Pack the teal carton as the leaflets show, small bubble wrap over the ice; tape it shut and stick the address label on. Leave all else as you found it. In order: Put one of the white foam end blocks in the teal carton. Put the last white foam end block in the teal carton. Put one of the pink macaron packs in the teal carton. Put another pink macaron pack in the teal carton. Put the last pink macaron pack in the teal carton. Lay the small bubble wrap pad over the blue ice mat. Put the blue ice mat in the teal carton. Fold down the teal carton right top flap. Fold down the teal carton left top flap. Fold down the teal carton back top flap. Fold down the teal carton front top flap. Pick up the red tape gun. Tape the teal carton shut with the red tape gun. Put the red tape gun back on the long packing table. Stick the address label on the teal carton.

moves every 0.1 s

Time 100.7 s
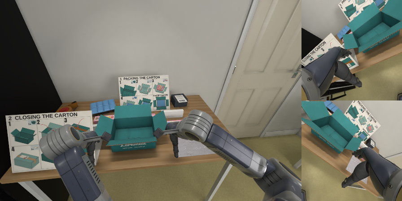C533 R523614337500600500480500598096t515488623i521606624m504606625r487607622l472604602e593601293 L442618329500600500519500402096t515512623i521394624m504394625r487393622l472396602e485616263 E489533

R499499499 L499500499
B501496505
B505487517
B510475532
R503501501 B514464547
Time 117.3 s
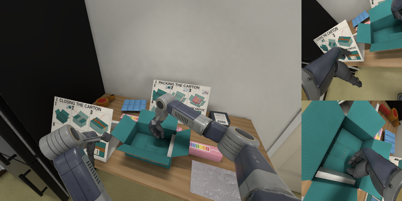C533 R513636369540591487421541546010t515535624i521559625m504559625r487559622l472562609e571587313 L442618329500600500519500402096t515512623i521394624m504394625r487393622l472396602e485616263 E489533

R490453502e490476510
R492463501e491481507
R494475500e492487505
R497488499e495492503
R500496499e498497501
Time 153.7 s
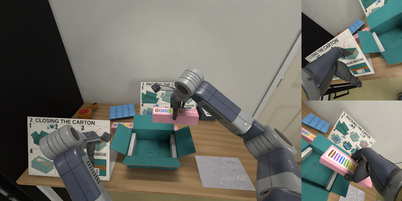C533 R527593364500600500506500600050t515511625i521576625m504577625r487576621l472575609e588580308 L442618329500600500519500402096t515512623i521394624m504394625r487393622l472396602e485616263 E489533

R456531491
R459535491e476514508
R462536492e478513506
R467534493e479514504
R475528494e483513502
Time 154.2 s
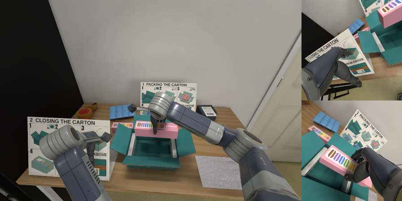C534 R505613360500600499506501600050t515511625i521576625m504577625r487576621l472575609e575587312 L442618329500600500519500402096t515512623i521394624m504394625r487393622l472396602e485616263 E489533

R483519495e488509501
R491508497
R497501498
hold
hold
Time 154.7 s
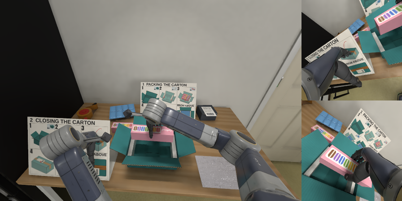C533 R501617359500600500506500600050t515511625i521576625m504577625r487576621l472575609e572590312 L442618329500600500519500402096t515512623i521394624m504394625r487393622l472396602e485616263 E489533

hold
hold
R500499499
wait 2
R500511497500499500500
R500523496
R500533495500498500500
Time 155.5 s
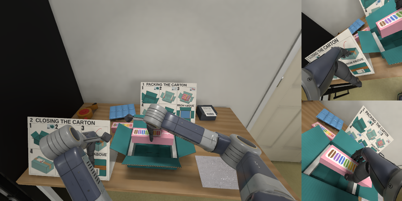C533 R502624358499600499505501600050t515511625i521576625m504577625r487576621l472575609e573593310 L442618329500600500519500402096t515512623i521394624m504394625r487393622l472396602e485616263 E489533

R500537495499498500500e506517490
R500538495e505516490
R500536495500499500500e503516490
R500534496e502516490
R500532497e501514491
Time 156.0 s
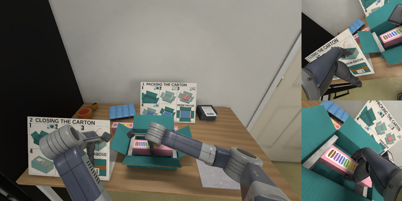C533 R502643357500600498503502600050t515511625i521576625m504577625r487576621l472575609e575602305 L442618329500600500519500402096t515512623i521394624m504394625r487393622l472396602e485616263 E489533

R499529497e499512492
R499526497e499510493
R500521498
R500516499t499517498i500492499m500496499r501498500l499499500
R500509498t500506500i500497500m500498500r500499500l500499500
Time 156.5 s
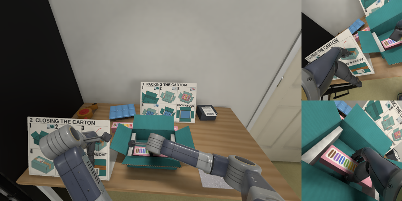C533 R502657356499600498503502600051t515511625i521577626m504577625r488576622l472575609e575608301 L442618329500600500519500402096t515512623i521394624m504394625r487393622l472396602e485616263 E489533

Rt500499500i500501500m500501500r500501500l500501500
Rt500498500i500502500m500502500r500502500l500502500
Rt500498500i500503500m500504500r500504500l500504500
Rt500497500i500504500m500504500r500504500l500505500
Rt500495500i500508500m500508500r500509500l501510501
Rt499498500l501507501
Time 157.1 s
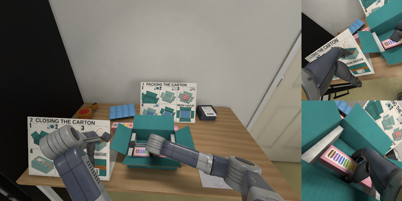C533 R502657356499600498503502600059t516507625i521581626m504581626r488581622l472581609e575608301 L442618329500600500519500402096t515512623i521394624m504394625r487393622l472396602e485616263 E489533

Rt499500500
Rt500502500l500503499
Rt500500499i500502500m500502500r500502500l499504499
R500497500496500500500
R500495501492501500500t500499500
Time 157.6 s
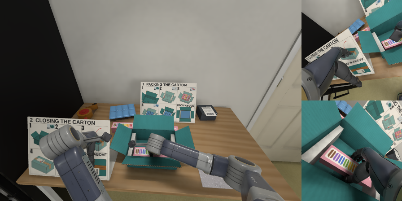C533 R502657356499600496503504600067t515506624i521588626m504588626r488589622l472590609e575608301 L442618329500600500519500402096t515512623i521394624m504394625r487393622l472396602e485616263 E489533

R500494502488501500500
R500493502484501500500
R500491502483501501500
R499491501483501501500e488486513
R499493501485501501500e488487512
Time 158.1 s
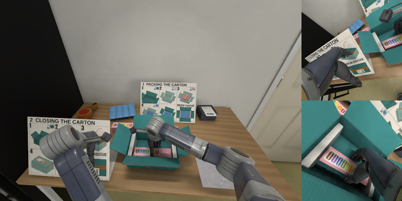C533 R502653356498596471505529596068t515505625i521588626m504588626r488589622l472591609e570602307 L442618329500600500519500402096t515512623i521394624m504394625r487393622l472396602e485616263 E489533

R500494500489501500500t500504500i500497500m500496500r500496500l500496500
R500497496494500500500t500511500i500489500m500488500r500488500l500488500
R500499493498500500500t500511500i500489500l500490500
R500501491t500501500i500500499m500500499r500496500l500497500
R499501491t500504499i500501499m500503499l500502500
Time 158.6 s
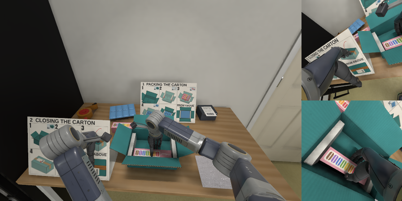C534 R502652354497591458505542591050t515515625i521579625m504579625r488578622l472580609e568601308 L442618329500600500519500402096t515512623i521394624m504394625r487393622l472396602e485616263 E489533

R499501491t501510498i500498499m500501499
R500502491t501516498i500493500m500497500
R502501489
R504500486t501514497i500488499m500490499r500492500l500492500
R507500484t499490502i500499501m500497501r500497500l500497500
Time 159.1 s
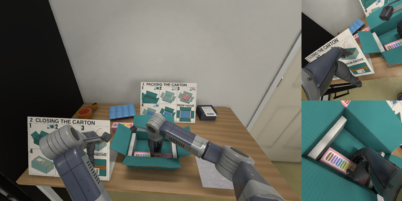C534 R502652350497591458505542591034t516529623i521576625m504579625r488579622l473581609e570603306 L442618329500600500519500402096t515512623i521394624m504394625r487393622l472396602e485616263 E489533

R509500482
R509500482i500505501m500502501e512503493
R509500482m500501500
R510500482
R510500482
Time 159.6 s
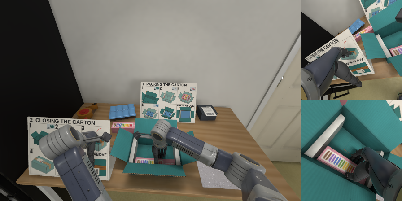C533 R508653340497591458505542591044t515518625i521577626m504577626r488577622l473579609e577606301 L442618329500600500519500402096t515512623i521394624m504394625r487393622l472396602e485616263 E489533

R509499482i500500499
R507499484m500499499
R504500491
R501500497i500499500
hold
Rm500500501
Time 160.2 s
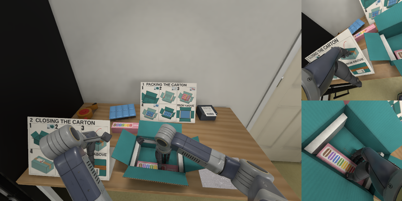C533 R511653334497591458505542591044t515518625i521577625m504576625r488577622l473579609e580609297 L442618329500600500519500402096t515512623i521394624m504394625r487393622l472396602e485616263 E489533

R499498500
R500493505
R500486510i500498501
R500475510i500499501
R500464508e498481515
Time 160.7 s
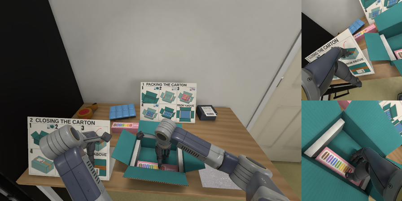C533 R511647338497591458505542591043t515518625i521576626m504576626r488577622l473579609e580606300 L442618329500600500519500402096t515512623i521394624m504394625r487393622l472396602e485616263 E489533

R500457507i500501500e498476517
R500455506
R499458505e497475515
R499463505e501468515
R500472504e504467512
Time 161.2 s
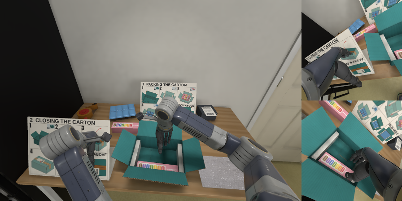C533 R511625342497591458505542591044t515518625i521577626m504576626r488577622l473579609e579591309 L442618329500600500519500402096t515512623i521394624m504394625r487393622l472396602e485616263 E489533

R500481502e503473508
R500490501e501485504
hold
hold
hold
hold
